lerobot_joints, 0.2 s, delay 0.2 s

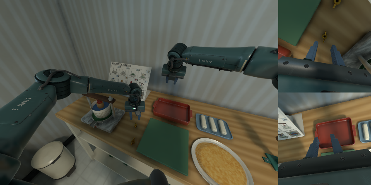R joints 111 16 -108 71 -95 73 68, 642 -93 1132, 50 -10 -86, -21 -98 -1, 34. L joints 95 24 -112 86 -85 71 -111, 498 103 932, 0 0 -100, -15 99 0, 38. Torso joints 447. Base. Head 10 34. Camera 116 15 1393, 81 14 -57, 17 -99 0
{"right_j1.pos": 110.7, "right_j2.pos": 15.7, "right_j3.pos": -107.5, "right_j4.pos": 70.7, "right_j5.pos": -95.3, "right_j6.pos": 73.0, "right_j7.pos": 68.4, "right_grip.pos": 31, "left_j1.pos": 94.6, "left_j2.pos": 24.2, "left_j3.pos": -111.7, "left_j4.pos": 86.5, "left_j5.pos": -84.7, "left_j6.pos": 70.7, "left_j7.pos": -110.8, "left_grip.pos": 34, "t1.pos": 447.3, "forward.pos": 0.0, "left.pos": 0.0, "turn_left.pos": 0.0, "pan.pos": 9.6, "tilt.pos": 34.4}

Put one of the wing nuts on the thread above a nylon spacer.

{"right_j1.pos": 110.7, "right_j2.pos": 15.7, "right_j3.pos": -107.5, "right_j4.pos": 70.7, "right_j5.pos": -95.3, "right_j6.pos": 73.0, "right_j7.pos": 68.4, "right_grip.pos": 31, "left_j1.pos": 91.0, "left_j2.pos": 23.3, "left_j3.pos": -113.3, "left_j4.pos": 86.4, "left_j5.pos": -87.9, "left_j6.pos": 67.3, "left_j7.pos": -107.8, "left_grip.pos": 34, "t1.pos": 447.3, "forward.pos": 0.0, "left.pos": 0.0, "turn_left.pos": 0.0, "pan.pos": 9.5, "tilt.pos": 34.4}
